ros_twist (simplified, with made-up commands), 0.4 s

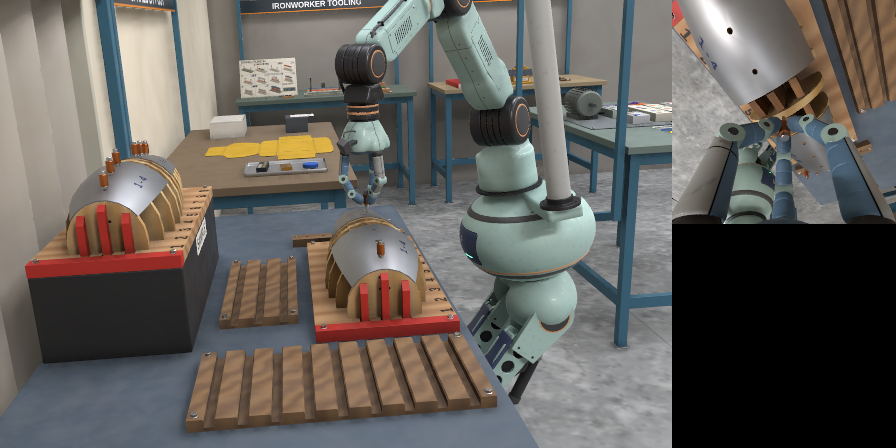R 355 389 187, 0 0 -100, 49 -87 0, 9, tips 0 -12 146, 11 6 146, -11 6 146. Base. Camera 505 1695 517, -6 -96 -28, -100 8 -5

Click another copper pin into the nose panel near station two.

twist: {linear: {x: -0.003, y: 0.244, z: 0.002}, angular: {x: 0.00, y: 0.00, z: 0.00}}
gripper: {position: 0.000}
thumb: {thumb_x: 0.000, thumb_y: 0.000, thumb_z: 0.000}
index: {index_x: 0.000, index_y: 0.000, index_z: 0.000}
middle: {middle_x: 0.000, middle_y: 0.000, middle_z: 0.000}
cmd_vel: {linear: {x: 0.000, y: 0.000}, angular: {z: 0.000}}
